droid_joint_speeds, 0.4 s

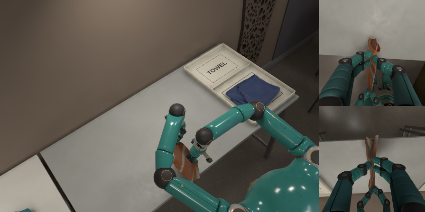R joints 141 20 -72 80 102 -96 -1, 424 157 1045, 20 2 -98, -6 100 1, 0, tips 0 -8 145, 12 8 147, -12 8 146. L joints 129 60 -76 82 -73 103 -34, 555 165 1042, 1 2 -100, 5 -100 -2, 0, tips 0 8 144, 12 -7 146, -12 -6 146. Torso joints 386. Base. Camera -153 656 2367, 55 -32 -77, -57 -82 -7

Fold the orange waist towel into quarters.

[-0.17, 0.29, 0.02, 0.44, -0.06, 0.08, 0.09, 1.00, 0.000, 0.000, 0.000, 0.000, 0.000, 0.000, 0.000, 0.000, 0.000, -0.01, -0.23, -0.05, -0.04, -0.06, -0.06, 0.15, 1.00, 0.000, 0.000, 0.000, 0.000, 0.000, 0.000, 0.000, 0.000, 0.000, 0.000, 0.000, 0.000, 0.000]
